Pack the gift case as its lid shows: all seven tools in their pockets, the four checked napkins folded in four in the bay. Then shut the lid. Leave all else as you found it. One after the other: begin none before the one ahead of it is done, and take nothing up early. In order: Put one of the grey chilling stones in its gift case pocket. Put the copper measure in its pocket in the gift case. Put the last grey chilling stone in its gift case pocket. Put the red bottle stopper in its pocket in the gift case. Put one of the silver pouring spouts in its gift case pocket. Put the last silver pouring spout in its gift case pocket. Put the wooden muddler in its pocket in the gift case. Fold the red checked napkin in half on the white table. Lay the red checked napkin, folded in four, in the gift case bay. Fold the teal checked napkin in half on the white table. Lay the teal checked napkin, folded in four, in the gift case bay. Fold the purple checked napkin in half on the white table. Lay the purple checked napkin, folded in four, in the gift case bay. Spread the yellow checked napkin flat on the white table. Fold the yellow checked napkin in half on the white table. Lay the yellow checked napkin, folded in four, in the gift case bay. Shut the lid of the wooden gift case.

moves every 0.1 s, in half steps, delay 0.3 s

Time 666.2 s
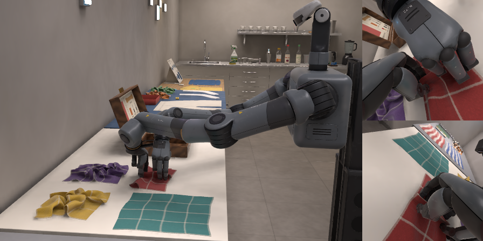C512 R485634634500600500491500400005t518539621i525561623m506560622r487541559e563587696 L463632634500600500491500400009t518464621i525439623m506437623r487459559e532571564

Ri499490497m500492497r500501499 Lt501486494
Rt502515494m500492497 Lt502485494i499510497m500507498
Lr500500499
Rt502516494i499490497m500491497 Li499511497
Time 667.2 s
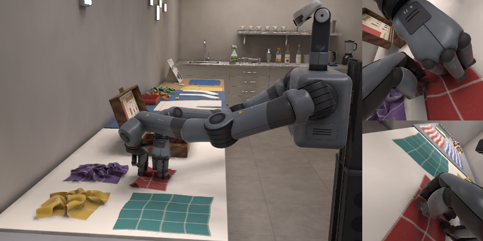C512 R485633634500600500491500400000t518543621i525558624m506556623r486543556e563587696 L463631634500600500491500400000t518459621i525442624m506443622r486457556e532571564

R502480500t502518492i499488496 L500478500
R502480500 L500478500t502481492i499512496m500509496
R500480500 L498478500
R500480498m500490495 L500480500t502481492i499513495
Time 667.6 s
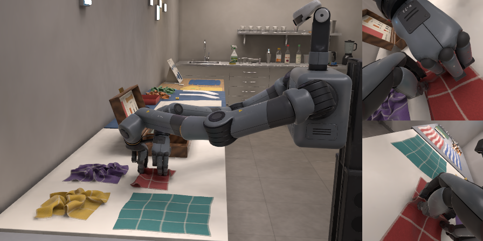C512 R485629635500600500491500400000t518543621i524558624m506555623r486543556e563586696 L463628634500600500491500400000t518459621i524442624m506444623r486457556e531569562

R500484498 L500484500
R502488500 L500488500
R502492502 L500492500t502480491i499513495m500510496
hold
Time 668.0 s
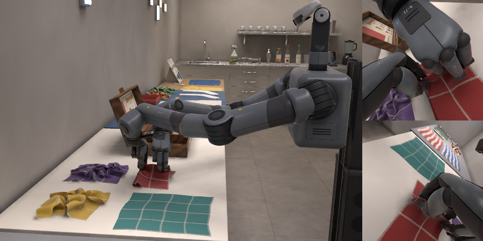C512 R485624634500600500491500400000t518543621i524557624m506555623r486543556e562584697 L463623634500600500491500400000t518459622i524442624m506444623r486457556e530568560

R500498500
hold
hold
hold
R500486500 L500484500
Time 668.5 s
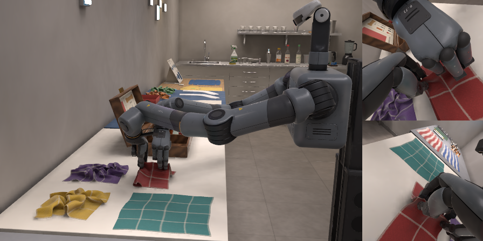C512 R485623634500600500491500400000t518543621i524557624m506555623r486543556e562584697 L463622634500600500491500400000t518459622i524443624m506444624r486457556e530567560

R500470500 L500466500
R502452500 L500448500
R502442500 L502440500
R502434500 L502432500
R502434500 L500432498
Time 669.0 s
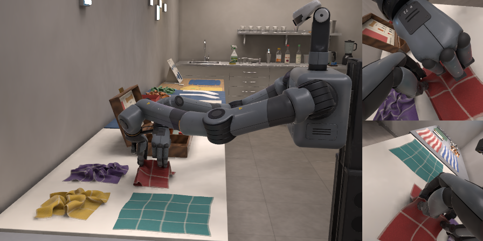C512 R485619634500600500491500400000t517543621i524557624m506555623r486543556e561582698 L463617634500600500491500400000t518459622i524443624m506444624r486457556e530565559

R504438500m500490495 L504434498
R508438499500498498500 L510436495500498500500e494474480
R520442496500494498500 L523442490500494500500e498480460
R531446493500490500500 L535450485500490500500
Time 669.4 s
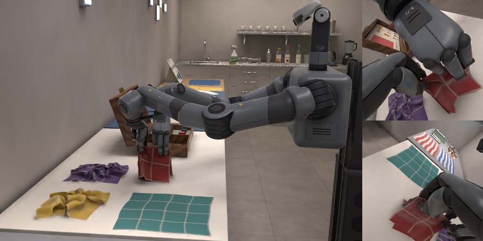C512 R485605634499600500491500400000t517543621i524557624m506555623r486543556e559577699 L463603634500600500491500400000t518459622i524443624m506444624r486457556e528560556

R545456490500488500500 L546458477500488498500
R551464487500486500500 L552466475500486498500
R553468487500484498500 L556468476500484498500
R553468489500484498500 L556470476500486498500
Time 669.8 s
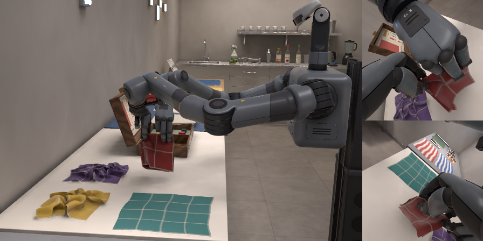C512 R489594634500600500495500400000t517543621i524557624m506555623r486543556e558575700 L467593632499600500495500400000t518459622i524443624m506444624r486457556e529558549

R549470489500486500500 L550474477500486500500
R545474490500488500500 L544476480500488500500
R535480491500490498500 L535480485500490498500
R525486494500492498500 L523486490500494498500
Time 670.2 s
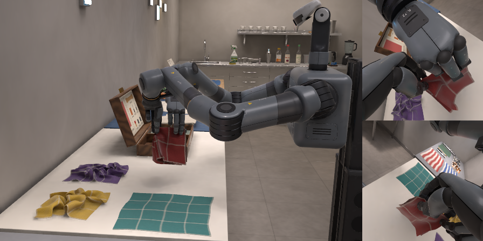C512 R500587631500600500506500400000t517543621i524557624m506555623r486543556e559574702 L479585627500600500506500400000t518459622i524443624m506444624r486457556e532558535

R512492499 L512494495
hold
hold
hold
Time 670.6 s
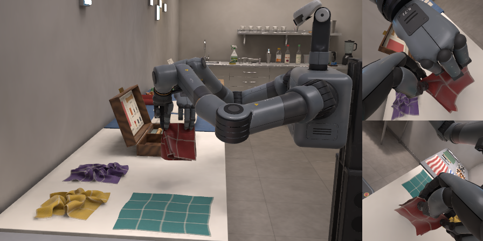C512 R508582629500600500514500401000t517543621i524557624m506555623r486543556e560574704 L487581623499600500514500401000t518459622i524443624m506444624r486457556e536557527

hold
hold
hold
hold
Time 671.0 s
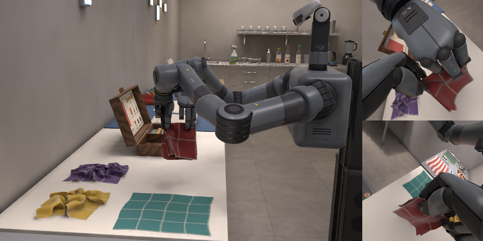C512 R508582629500600500514500401000t517543621i524557624m506555623r486543556e560574704 L487581623500600500514500401000t518459622i524443624m506444624r486457556e536557527

hold
hold
hold
hold
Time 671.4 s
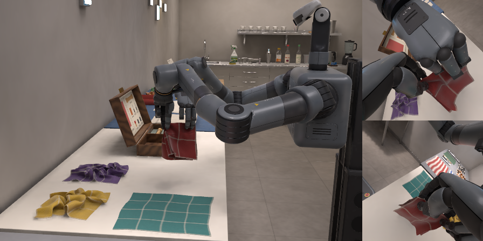C512 R508582629500600500514500401000t517543621i524557624m506555623r486543556e560574704 L487581623500600500514500401000t518459622i524443624m506444624r486457556e536557527

hold
hold
hold
hold
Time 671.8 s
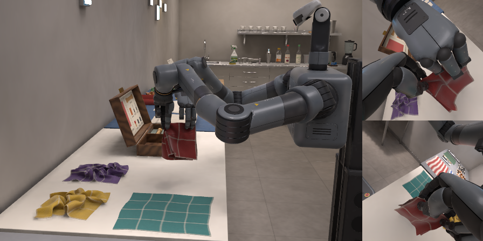C512 R508582629500600500514500401000t517543621i524557624m506555623r486543556e560574704 L487581623500600500514500401000t518459622i524443624m506444624r486457556e536557527

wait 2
B500500498
B500500491
B500500479
B500500465
L501500506 B500500453
B500500444
R502500504 B500500437
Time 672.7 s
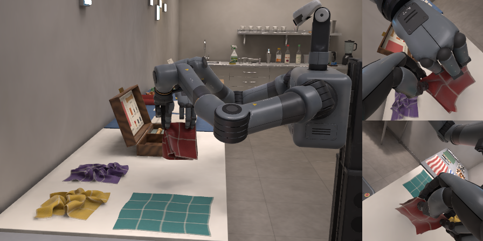C512 R508582632500600500512500401000t517543621i524557624m506555623r486543556e562574705 L487581626500600500512501401000t518459622i524443624m506444624r486457556e534557530

B500500431
L502498500 B500500426
B500500422
R502500502 L502500502 B500500420
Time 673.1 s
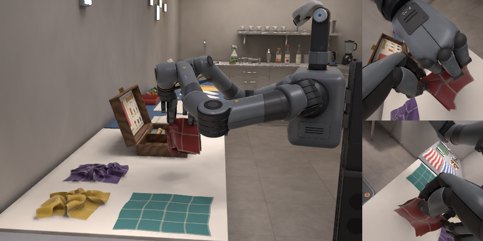C512 R513582651500600500496500400000t517543621i524557624m506555623r486543556e578574715 L491581649500600500496500400000t518459622i524443624m506444624r486457556e522557546

L502500502 B500500420
Li499513495 B500500423
B500500427
R500498498 B500500433
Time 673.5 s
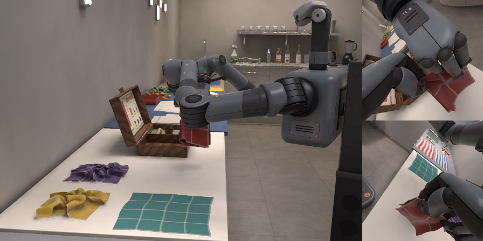C512 R525582676500600500474500404000t517543621i524557624m506555623r486543556e603574724 L504581680500600500473500404000t518459622i524443624m506444624r486457556e510557572

Lt502479491 B500500441
B500500450
L498500498m500510495 B500500460
R498500496 L498500496i499514495 B500500471
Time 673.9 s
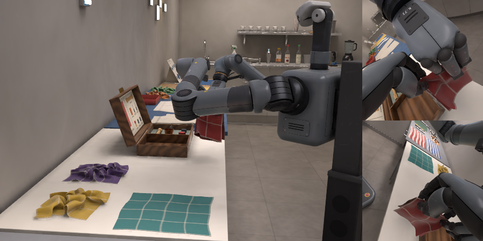C512 R542582698500600500453500412000t517543621i524557624m506554623r486543556e628574727 L522581706500600500453500412000t518459622i524443624m506444624r486457556e505557599

B500500484
L496498496 B502500495
B509500500
B522500501
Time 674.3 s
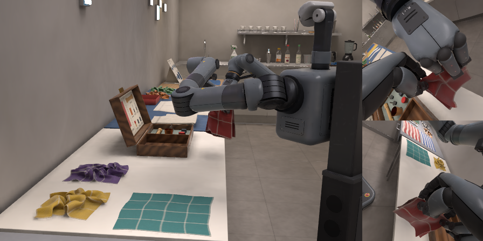C512 R555582708500600500442500418000t517543621i524557624m506554623r486543556e644574726 L536581719500600500442500419000t518459622i524443625m506444624r486457556e504557616

R496502504 L496504504 B536500501
B547500501
B554500500
B556500500
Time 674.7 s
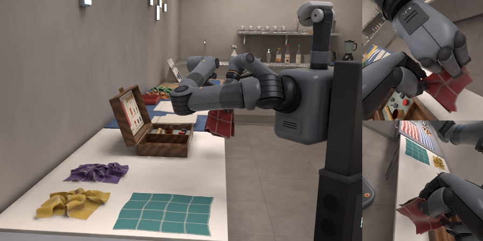C512 R552581712500600500442500419000t517543621i524557624m506554623r486543556e639574733 L532580723500600501441501419000t518459622i524443625m506444624r486457556e499557622

B554500500
B548500500
B539500500
B527500500
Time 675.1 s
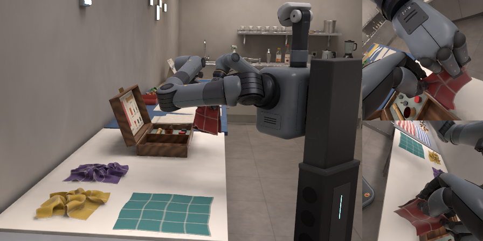C512 R537582732500600500442500419000t517543621i524557624m506554623r486543556e624574751 L517581742500600500442500419000t518459622i524443625m506444624r486457556e485557641

B513500501
B503500506
B500500517
B500500533
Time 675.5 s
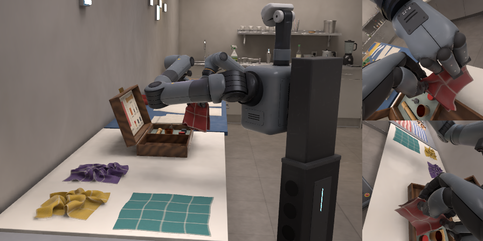C512 R527583744500600499442500419000t517543621i524557624m506554623r486543556e617574761 L508582754500600500442500419000t518459622i524443625m506444624r486457556e477557651

R494502499 L494502499500498500500 B500500548
B500500559
B500500567
R502496496502500500500 B499500572
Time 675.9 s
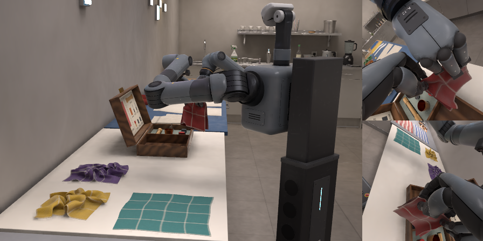C512 R524582739500600500446500416000t517543621i524557624m506554623r486543556e612574762 L505580749500600500445500416000t518459622i524443625m506444624r486457556e477557645

B499500575
L502498498 B500500574
R500502500 B500500570
B500500563
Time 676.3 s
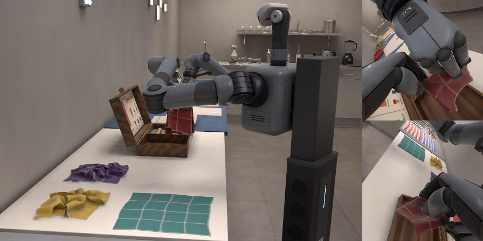C512 R505582720500600500465500406000t517543621i524557624m506554623r486543556e583574760 L483581725500600500466500406000t518459622i524443625m506444624r486457556e481557614

B500500554
B500500542
R502498504 L502498504 B500500527
B500500512
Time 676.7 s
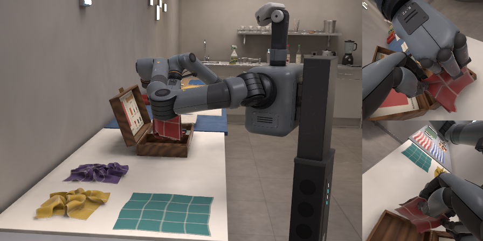C512 R491582698500600500485500401000t517543621i524557624m506554623r486543556e561574754 L470581699500600500485500401000t518459622i524443625m506444624r486457556e490557591

R501500506 L501500506
hold
L502500502
hold
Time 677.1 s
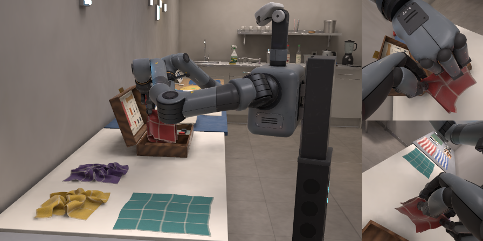C512 R488582690500600501492501400000t517543621i524557624m506554623r486543556e556574752 L466581689500600500492500400000t518459622i524443625m506444624r486457556e493557585

hold
hold
hold
hold
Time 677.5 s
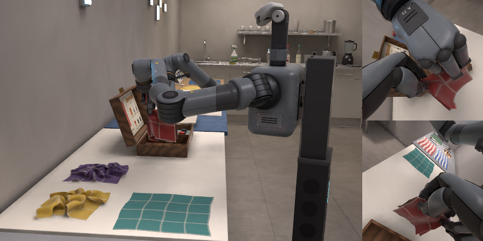C512 R488582691500600500491500400000t517543621i524557624m506554623r486543556e556574752 L467581690500600500492500400000t518459622i524443625m506444624r486457556e492557586

hold
hold
hold
hold
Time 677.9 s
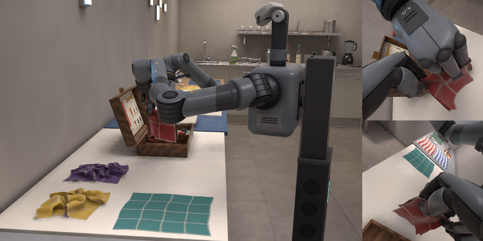C512 R488582691500600500491500400000t517543621i524557624m506554623r486543556e556574752 L467581691500600500492500400000t518459622i524443625m506444624r486457556e492557586

hold
hold
hold
hold
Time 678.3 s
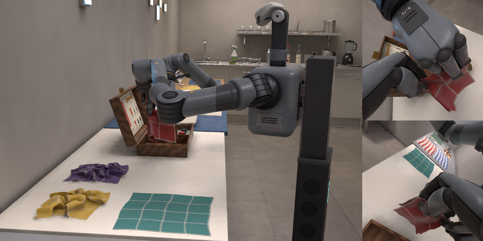C512 R488582691500600500491500400000t517543621i524557624m506554623r486543556e556574752 L467581690500600500492500400000t518459622i524443625m506444624r486457556e492557586

hold
hold
hold
hold
